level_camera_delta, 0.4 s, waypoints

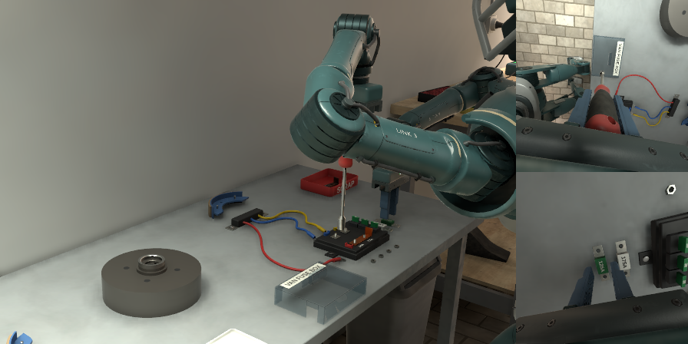R 341 618 1581, 0 100 0, -63 0 -78, 28. L 172 341 1199, 0 100 0, -69 0 73, 34. Base. Camera 652, 1 31 95, 100 -2 0

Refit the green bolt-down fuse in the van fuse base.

R500519500 L500500500500500500466 B500500500
